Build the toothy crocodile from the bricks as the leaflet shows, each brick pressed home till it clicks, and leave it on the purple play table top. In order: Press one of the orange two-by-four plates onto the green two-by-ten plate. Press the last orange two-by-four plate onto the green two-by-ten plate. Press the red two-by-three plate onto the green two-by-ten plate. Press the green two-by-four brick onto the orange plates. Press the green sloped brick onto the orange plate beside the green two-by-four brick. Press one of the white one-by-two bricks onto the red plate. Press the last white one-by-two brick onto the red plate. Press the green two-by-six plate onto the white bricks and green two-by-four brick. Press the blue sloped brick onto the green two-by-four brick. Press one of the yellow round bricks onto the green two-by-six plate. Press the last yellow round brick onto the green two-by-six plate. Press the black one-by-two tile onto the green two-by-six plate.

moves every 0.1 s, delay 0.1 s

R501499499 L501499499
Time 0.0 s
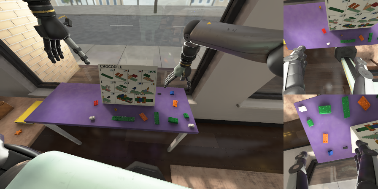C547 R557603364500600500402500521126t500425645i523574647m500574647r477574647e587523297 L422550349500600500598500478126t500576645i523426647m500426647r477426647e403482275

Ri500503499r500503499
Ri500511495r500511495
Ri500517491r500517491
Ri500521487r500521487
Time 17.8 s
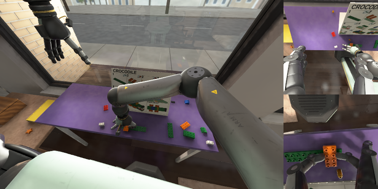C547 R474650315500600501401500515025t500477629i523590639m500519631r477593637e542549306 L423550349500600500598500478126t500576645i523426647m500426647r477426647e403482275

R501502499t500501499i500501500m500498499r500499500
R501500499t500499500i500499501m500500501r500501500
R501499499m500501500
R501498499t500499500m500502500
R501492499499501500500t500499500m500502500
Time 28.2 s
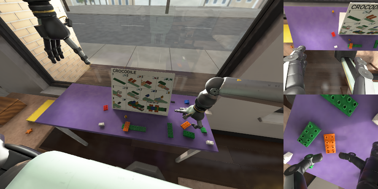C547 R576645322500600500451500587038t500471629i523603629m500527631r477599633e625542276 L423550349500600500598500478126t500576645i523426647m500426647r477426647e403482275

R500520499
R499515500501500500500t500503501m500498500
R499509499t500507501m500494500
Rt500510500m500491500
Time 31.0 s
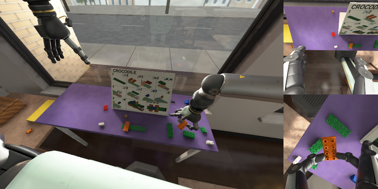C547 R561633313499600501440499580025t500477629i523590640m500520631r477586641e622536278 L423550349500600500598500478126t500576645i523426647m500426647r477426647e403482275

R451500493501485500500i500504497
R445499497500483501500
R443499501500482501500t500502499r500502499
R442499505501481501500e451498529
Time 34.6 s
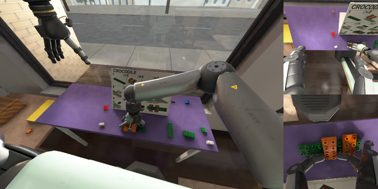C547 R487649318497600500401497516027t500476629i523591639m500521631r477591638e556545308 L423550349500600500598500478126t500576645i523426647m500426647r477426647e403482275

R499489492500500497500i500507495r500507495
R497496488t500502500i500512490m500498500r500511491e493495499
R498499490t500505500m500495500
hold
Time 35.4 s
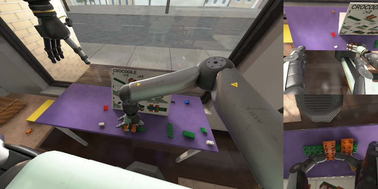C547 R487646315500600500401500515015t500482629i523600632m500514631r477603629e552542307 L423550349500600500598500478126t500576645i523426647m500426647r477426647e403482275

Rt500504500m500495500
Rt500504500m500497500
Rt500504500
Rt500504500
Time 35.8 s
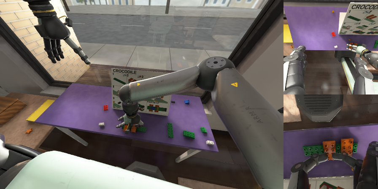C547 R487646315500600500401500515007t500485629i523600632m500510631r477603629e552542307 L423550349500600500598500478126t500576645i523426647m500426647r477426647e403482275

Rt500501499i500502498m500497499r500499501
R501500499t500501500i500503497m500499500r500500501
R501502499t500501499
R501504499t500502500m500501500
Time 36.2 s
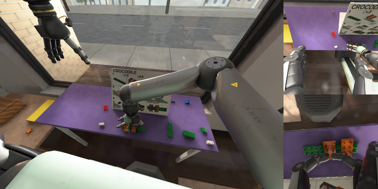C547 R487646315500600500401500515004t500487629i523599632m500508630r477603629e552542307 L423550349500600500598500478126t500576645i523426647m500426647r477426647e403482275

R500506499i500503498
R500506499m500501500r500501499
R500505499i500504497r500502498
R500507499i500502498m500501501
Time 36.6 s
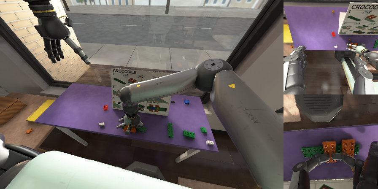C547 R487648315500600500401500515002t500489628i523602630m500509629r477601631e552543307 L423550349500600500598500478126t500576645i523426647m500426647r477426647e403482275

R500508499
R501508499t500499502m500501502
R501508499t500499501m500500501r500502498
R501507499t500500502m500499501
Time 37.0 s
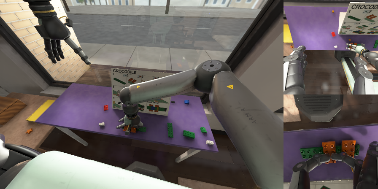C547 R486649316500600501401500515001t500490626i523600632m500508628r477601631e552544308 L423550349500600500598500478126t500576645i523426647m500426647r477426647e403482276

R501502499t500499502m500500501
R502497499t500498502i500503497m500502502
R501493499t500497503m500504503r500503497
R501491499t500497502i500504497
hold
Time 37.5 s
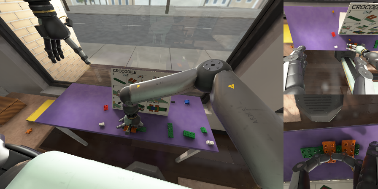C547 R486648315500600500401500515004t500488628i523600632m500510630r477600631e552543307 L423550349500600500598500479126t500576645i523426647m500426647r477426647e403481275

R501497498i500503497r500504497
Ri500501499
Rr500502498
R501499500
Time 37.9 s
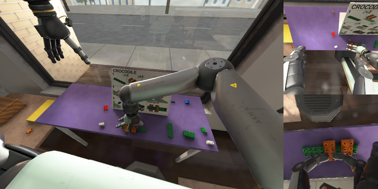C547 R487647315500600500401500515006t500487629i523603629m500511631r477603629e553543307 L423550349500600500598500478126t500576645i523426647m500426647r477426647e403481275

R503494499
R507489498
R517488497500499500500
R527489495500497500500t500498500m500502500
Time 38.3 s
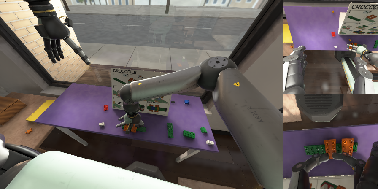C547 R489644315500600500401500515006t500487629i523603629m500511631r477603629e557540307 L423550349500600500598500478126t500576645i523426647m500426647r477426647e403482275

R538490494500490501500t500495500m500505500e536487497
R546492494500482500500t500491500m500508500e541484494
R550493493500475500500t500489501m500511500e543484491
R550494492499470500500t500488501m500512500e543485488
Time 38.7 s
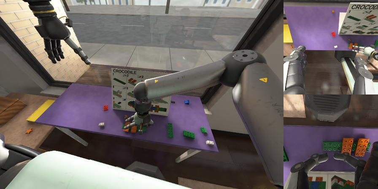C547 R506640313500600501400500495017t500482629i523603629m500517631r477603629e574534304 L423550349500600500598500478126t500576645i523426647m500426647r477426647e403482275

R549494493500469500500t500490501e542486486
R549495493500469500500e541487483
R550494493500468499500
R550495493500468499500t500499500
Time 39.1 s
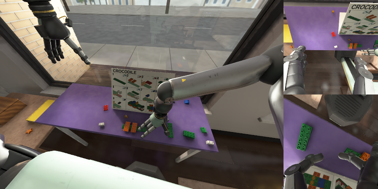C547 R525638310499600501410500456036t500472630i523603629m500526631r477603629e588529299 L423550349500600500598500478126t500576645i523426647m500426647r477426647e403482275

R551495493500468500500t500500499
R549495493500469500500
R550494493500470500500e536491469
R549495493500472499500e535493468
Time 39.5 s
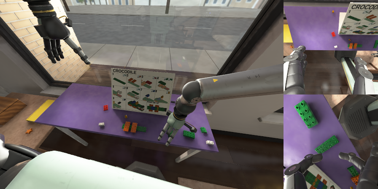C547 R549636307499600501446500416038t500471629i523603629m500527631r477603629e611524284 L423550349500600500598500478126t500576645i523426647m500426647r477426647e403482275

R547495493500479499500e537505467
R542496494500487500500e534511468
R533497495499494500500e526508474
R524497496e517508482
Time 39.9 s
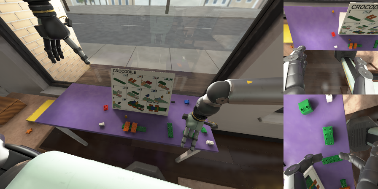C547 R568634305499600500470500404038t500471629i523603629m500527631r477603629e625526270 L423550349500600500598500478126t500576645i523426647m500426647r477426647e403482276

R513498497500500499500
hold
hold
hold
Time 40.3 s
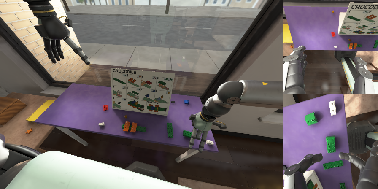C547 R573633304499600500471500404038t500471629i523603629m500527631r477603629e627528268 L423550349500600500598500478126t500576645i523426647m500426647r477426647e403482276

hold
Li500495498r500495498
Li500487494r500487494
Li500477487r500477487
hold
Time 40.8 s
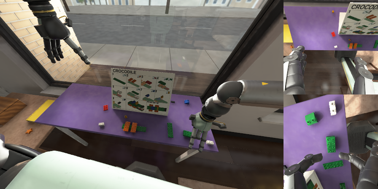C547 R573634304500600500471500404038t500471629i523603629m500527631r477603629e627528268 L423550349500600500598500478126t500576645i523418643m500426647r477418643e403482275

Li500484489r500484489
Li500491492r500491492
hold
hold
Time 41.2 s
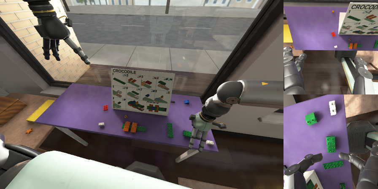C547 R573634304500600500471500404038t500471629i523603629m500527631r477603629e627528268 L423550349500600500598500478126t500576645i523400631m500426647r477400631e403482275

hold
L499499498i500499500r500499500
L497499498500499500500
L495498497501497499500
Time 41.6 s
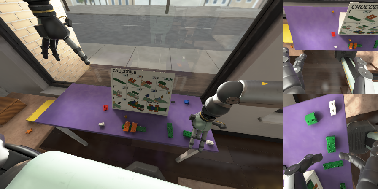C547 R573634304500600500471500404038t500471629i523603629m500527631r477603629e627528268 L422550349500600500598500479126t500576645i523397628m500426647r477397628e403482275

L492498496501496499500
L489498494501495499500
L487498493501494499500e493501492
L485497492501493498500e492501489
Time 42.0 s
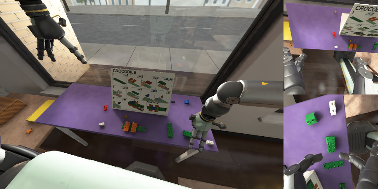C547 R573634304500600500471500404038t500471629i523603629m500527631r477603629e627528268 L418549347502600502599498487126t500576645i523397629m500426647r477397629e399482272

L483498491502492497500e489503488
L480499490502491497500e487505487
L479500488501490497500e486505486
L479501487501489496500e484507485
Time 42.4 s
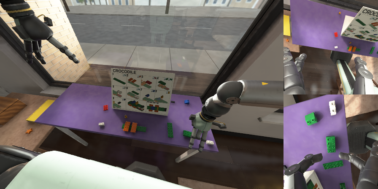C547 R573634304500600500471500404038t500471629i523603629m500527631r477603629e627528268 L409549343506600505600494500126t500576645i523397629m500426647r477397629e393484265

L479503486501489495500e483509484
L478505485501488495500e482511483
L479507484501488494500e481513482
L480509483500487493500e480516482
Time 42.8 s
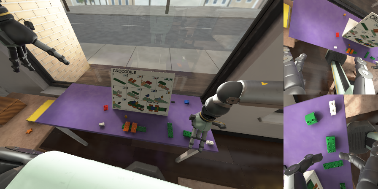C547 R573634304500600500471500404038t500471629i523603629m500527631r477603629e627528268 L400552337514599508597485518126t500576645i523397629m500426647r477397629e384490257

L482512483499487493500e480518483
L484515484499487492500e480520484
L487517484499488491500e479523484
L491519485498488491500e480525485
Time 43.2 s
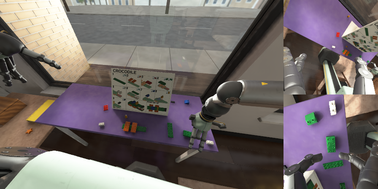C547 R573634304500600500471500404038t500471629i523603629m500527631r477603629e627528268 L393558331525596511589473536126t500576645i523397629m500426647r477397629e375499249

L495522486497489490500e481527488
L499524488497490490500
L503525489496491490500
L507525491496491490500
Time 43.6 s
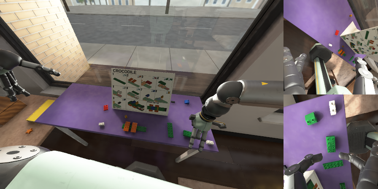C547 R573633304500600500471500404038t500471629i523603629m500527631r477603629e628528268 L392569326538592511577462551126t500576645i523397629m500426647r477397629e367512243

L510526493495492490500e484534499
L512527495494492490500e484538503
L514528497494492491500e487536505
L515528499493493493500e489534507
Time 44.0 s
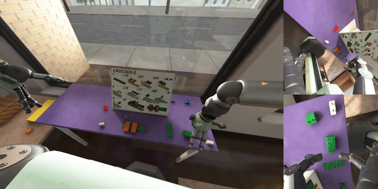C547 R573634304500600500471500404038t500471629i523603629m500527631r477603629e628528268 L397581324550586509563456564126t500576645i523397629m500426647r477397629e360528243

L517527500493494494500e492531511
L521527502493495494500e494529514
L524524503493496495500e495528516
L526522503493497497500e497527520
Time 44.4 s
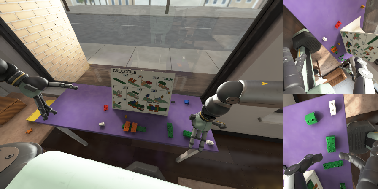C547 R573633305500600500471500404038t500471629i523603629m500527631r477603629e628528268 L406593325557582504554458573126t500576645i523397629m500426647r477397629e357541248

L527520503493498498500e499523522
L528518504493498499500e500519523
L529515504493499500500e501517526
L529513503493499501500e503513527
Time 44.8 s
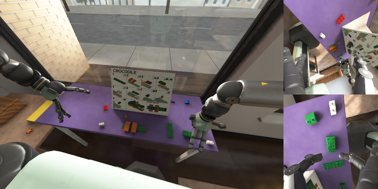C547 R573633304500600500471500404038t500471629i523603629m500527631r477603629e628528268 L418601327559581496551466579126t500576645i523397629m500426647r477397629e357549258

L528511503494500503500e504508527
L526509502495500504500e505504527
L523508502496500505500e506502525
L520505503497499506500
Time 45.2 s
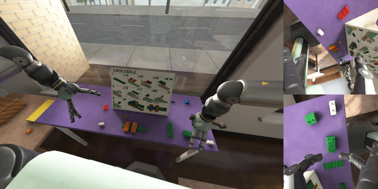C547 R573633304500600500471500404038t500471629i523603629m500527631r477603629e627528268 L429606328554583490553475581126t500576645i523397629m500426647r477397629e359551269

L518505502497499507500
L516504501497499508500e509497524
L512502501498499509500e509493521
Re500502500 L508501502499498509500e508483518
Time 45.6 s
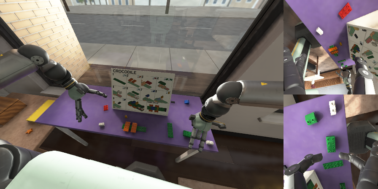C547 R573634304500600500471500404038t500471629i523603629m500527631r477603629e627528268 L435609329545588487554485583126t500576645i523397629m500426647r477397629e362551278

L505500503500497510500e508479515
L503499503500496511500e510476516
L500498503500496512500
L497498502501496510500e508481510
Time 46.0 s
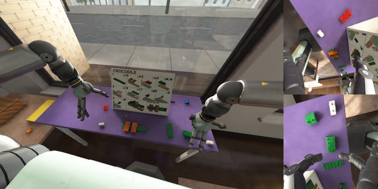C547 R573634304500600500471500404038t500471629i523603629m500527631r477603629e628528268 L436609331534593488552492585126t500576645i523397629m500426647r477397629e365544283

L495498502501496510500
L494496503502496509500e508480507
L493496502502496509500e507481505
L492495502503495508500e506482502
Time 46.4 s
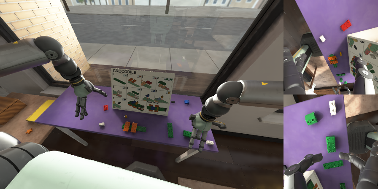C547 R573633304500600500471500404038t500471629i523603629m500527631r477603629e628528268 L433608333520598492546498589126t500576645i523397629m500426647r477397629e368534287

L491495502502495508500e505483502
L490494502502496507500e506484502
L490495502502496507500e505486501
L491495501502496506500e505486500
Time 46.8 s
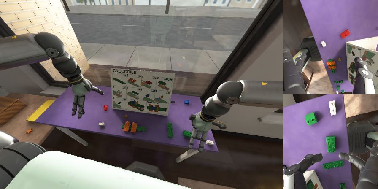C547 R573634304500600500471500404038t500471629i523603629m500527631r477603629e628528268 L429606334509599496540500592126t500576645i523397629m500426647r477397629e370528287

L492495501502496505500e504488500
L493495501502496505500e504488500
L494496500502497504500e504491500
L495497500502498503500e503493499
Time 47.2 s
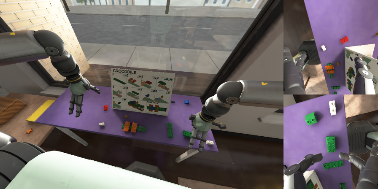C547 R573634304500600500471500404038t500471629i523603629m500527631r477603629e627528268 L425604335503600499535500594126t500576645i523397629m500426647r477397629e371524286

L496497500501498502500
L497497499
L498498499500499501500
hold
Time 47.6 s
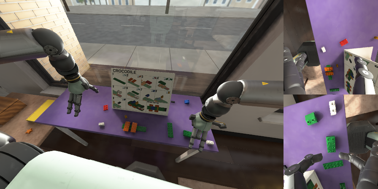C547 R573633304500600500471500404038t500471629i523603629m500527631r477603629e628528268 L424603335500600500533500594126t500576645i523397629m500426647r477397629e372523285

hold
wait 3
L501498498
hold
hold
